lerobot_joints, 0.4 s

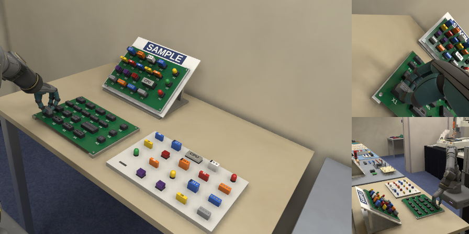R joints -29 18 19 100 -48 43 77, 446 310 28, 2 4 -100, 100 1 2, 10, tips 13 27 104, 20 50 105, 5 50 105. Torso joints 428. Base. Camera -52 -471 581, 74 43 -52, 57 -81 14
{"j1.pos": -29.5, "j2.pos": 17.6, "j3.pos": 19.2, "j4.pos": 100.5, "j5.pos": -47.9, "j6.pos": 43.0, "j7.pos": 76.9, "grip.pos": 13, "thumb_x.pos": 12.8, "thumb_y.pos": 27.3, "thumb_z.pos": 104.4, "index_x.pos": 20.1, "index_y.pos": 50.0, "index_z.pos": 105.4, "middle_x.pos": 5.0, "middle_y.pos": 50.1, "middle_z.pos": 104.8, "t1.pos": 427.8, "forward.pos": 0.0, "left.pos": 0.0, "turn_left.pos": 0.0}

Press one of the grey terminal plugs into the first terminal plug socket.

{"j1.pos": -27.2, "j2.pos": 14.9, "j3.pos": 19.5, "j4.pos": 100.9, "j5.pos": -44.8, "j6.pos": 43.2, "j7.pos": 72.5, "grip.pos": 22, "thumb_x.pos": 12.8, "thumb_y.pos": 22.5, "thumb_z.pos": 104.4, "index_x.pos": 20.0, "index_y.pos": 55.3, "index_z.pos": 105.4, "middle_x.pos": 5.0, "middle_y.pos": 55.2, "middle_z.pos": 105.0, "t1.pos": 427.9, "forward.pos": 0.1, "left.pos": 0.0, "turn_left.pos": 0.0}
